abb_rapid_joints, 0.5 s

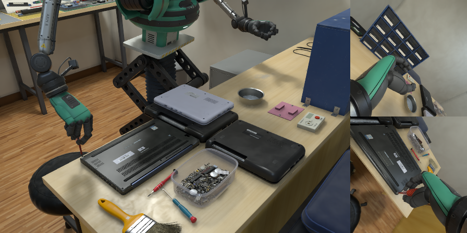R joints 13 132 -89 102 38 36 48, 137 -634 88, -16 -10 -98, 97 14 -17, 10, tips 16 32 124, 24 58 126, 7 56 125, -10 43 56, -22 42 51. L joints -66 59 31 137 41 22 95, 363 212 207, 37 -93 -2, -93 -36 -3, 42, tips 15 -18 124, 23 -75 126, 6 -75 125, -10 -40 66, -21 -39 60. Torso joints 229. Base. Camera 765 -1092 584, -47 72 -51, 84 54 -2
T_ROB_R: MoveAbsJ [13.3,131.8,-88.6,102.5,38.4,35.5,48.0], vmax, fine, tool0;
T_ROB_R: g_MoveTo 9.6;
T_ROB_R: Set_thumb [16.1,32.2,124.2];
T_ROB_R: Set_index [24.5,57.9,125.5];
T_ROB_R: Set_middle [6.5,55.8,124.8];
T_ROB_R: Set_ring [-9.8,43.5,55.8];
T_ROB_R: Set_little [-21.6,42.3,50.5];
T_ROB_L: MoveAbsJ [-66.1,58.7,31.1,137.4,41.2,22.2,94.6], vmax, fine, tool0;
T_ROB_L: g_MoveTo 41.8;
T_ROB_L: Set_thumb [14.5,-18.1,124.5];
T_ROB_L: Set_index [23.2,-74.8,125.6];
T_ROB_L: Set_middle [5.9,-74.9,125.4];
T_ROB_L: Set_ring [-10.2,-40.4,66.1];
T_ROB_L: Set_little [-21.4,-38.8,59.6];
Set_torso [228.6];
Set_base [0.0,0.0,0.0];

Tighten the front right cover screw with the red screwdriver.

T_ROB_R: MoveAbsJ [17.0,135.6,-87.7,112.5,58.8,11.1,63.5], vmax, fine, tool0;
T_ROB_R: g_MoveTo 0.6;
T_ROB_R: Set_thumb [18.5,49.1,118.9];
T_ROB_R: Set_index [22.3,48.8,122.3];
T_ROB_R: Set_middle [6.4,53.0,123.8];
T_ROB_R: Set_ring [-9.9,43.6,55.7];
T_ROB_R: Set_little [-21.2,42.4,50.5];
T_ROB_L: MoveAbsJ [-65.9,58.7,30.9,137.5,41.3,22.0,94.5], vmax, fine, tool0;
T_ROB_L: g_MoveTo 42.0;
T_ROB_L: Set_thumb [14.6,-18.2,124.5];
T_ROB_L: Set_index [23.2,-74.9,125.5];
T_ROB_L: Set_middle [5.9,-75.0,125.4];
T_ROB_L: Set_ring [-10.2,-40.5,65.6];
T_ROB_L: Set_little [-21.1,-38.8,59.6];
